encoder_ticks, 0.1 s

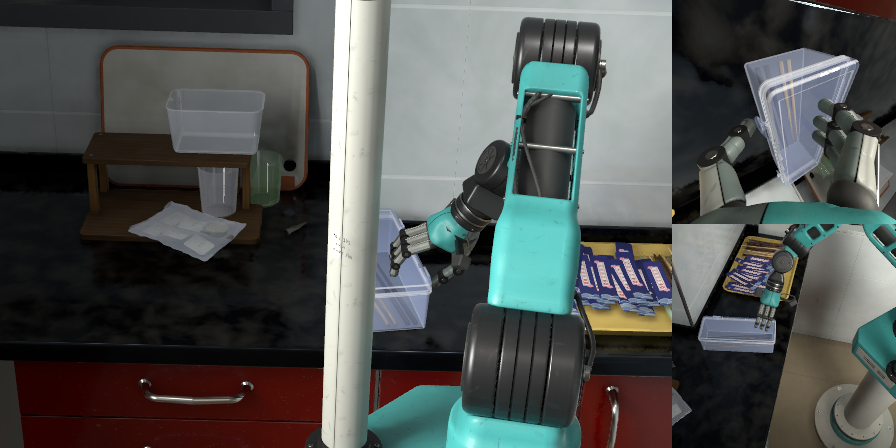R joints -34 50 99 -35 22 -92, 359 423 78, -24 49 -84, -72 50 49, 60, tips 0 -38 122, 19 41 123, 0 37 123, -19 37 123. Camera -815 -529 924, 64 62 -45, 70 -71 3
1666,2615,3178,1648,2295,1005,60,0,-38,122,19,41,123,0,37,123,-19,37,123

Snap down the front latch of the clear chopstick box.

1664,2616,3181,1652,2291,1003,43,0,-34,122,19,35,123,0,35,123,-19,35,123
